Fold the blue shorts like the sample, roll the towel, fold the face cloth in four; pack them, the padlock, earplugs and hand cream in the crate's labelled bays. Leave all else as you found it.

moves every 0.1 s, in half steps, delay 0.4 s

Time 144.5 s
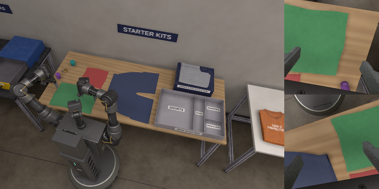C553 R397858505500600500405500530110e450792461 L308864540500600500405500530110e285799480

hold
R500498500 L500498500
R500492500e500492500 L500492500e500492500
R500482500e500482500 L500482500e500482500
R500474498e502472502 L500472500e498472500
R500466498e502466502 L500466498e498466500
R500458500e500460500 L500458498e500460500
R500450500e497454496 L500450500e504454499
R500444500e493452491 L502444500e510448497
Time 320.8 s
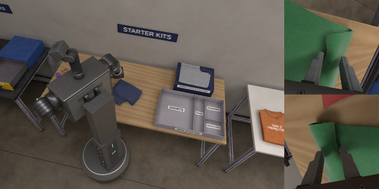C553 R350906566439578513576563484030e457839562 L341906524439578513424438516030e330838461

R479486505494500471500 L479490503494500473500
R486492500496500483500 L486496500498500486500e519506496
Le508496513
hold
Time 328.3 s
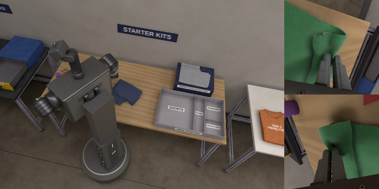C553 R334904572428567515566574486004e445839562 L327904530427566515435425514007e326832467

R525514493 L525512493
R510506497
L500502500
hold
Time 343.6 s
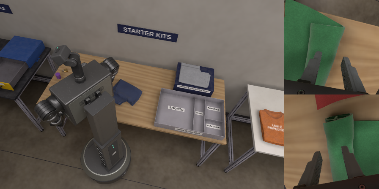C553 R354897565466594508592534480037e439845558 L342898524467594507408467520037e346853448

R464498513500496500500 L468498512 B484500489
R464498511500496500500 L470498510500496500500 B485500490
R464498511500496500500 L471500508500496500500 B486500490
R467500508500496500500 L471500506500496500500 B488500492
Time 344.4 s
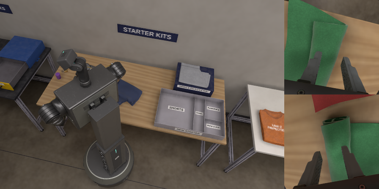C553 R356897565467594508592534479037e441841553 L343897525467594508408467521037e349850448

R490498497500498502500 L493500495
R490500497 L493502495500498500500
R494500499500498500500 L496502497
hold
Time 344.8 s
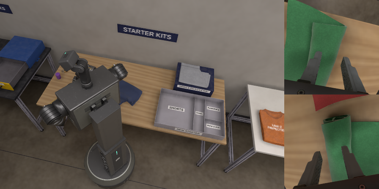C553 R355897565467594508592534480037e441839550 L343897524467594507408467520037e349849447

hold
hold
hold
hold
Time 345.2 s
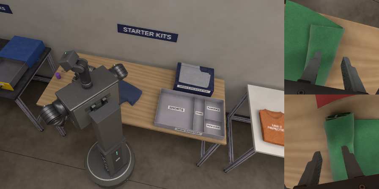C553 R354897564467594507592534481037e440839550 L342898523467594507408466519037e349850446

hold
Le493502491
hold
Le488504484
hold
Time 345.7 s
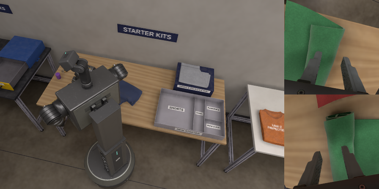C553 R354897564467594507592534481037e440839550 L342898523467594507408466519037e349850446

Le485500488
hold
Le486496498
hold
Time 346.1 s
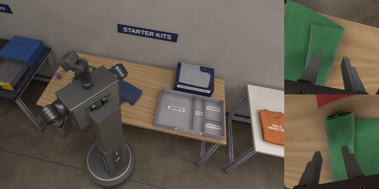C553 R354897564467594507592534481037e440839550 L342898523467594507408466519037e348850445

Le487496506
hold
Le492492513
hold
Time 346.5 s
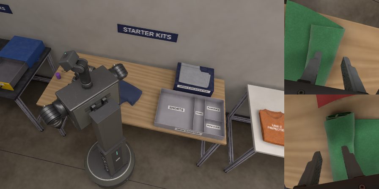C553 R354897564467594508592534481037e440839550 L342898523467594507408466520037e345850443

Le497490522
Le499490524
Le503488527
Le504488527
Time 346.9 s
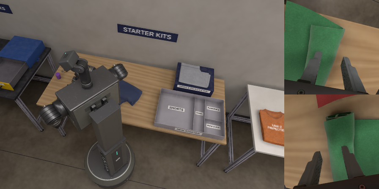C553 R354897564467594508592534481037e440839550 L342898523467594507408466520037e343849445

Le506488529
Le508486531
Le510486532
Le510486532
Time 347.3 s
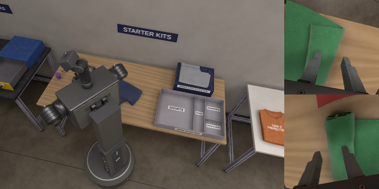C553 R354897564467594508592534481037e440839550 L342898523467594507408466519037e344846450

hold
hold
hold
hold
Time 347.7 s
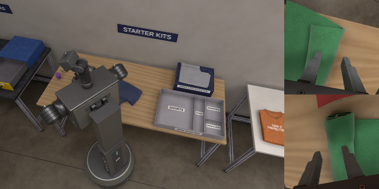C553 R354897564467594508592534481037e440839550 L342898523467594507408466519037e345845455

Le499502494
Le494508481
Le490512470
Le490514468
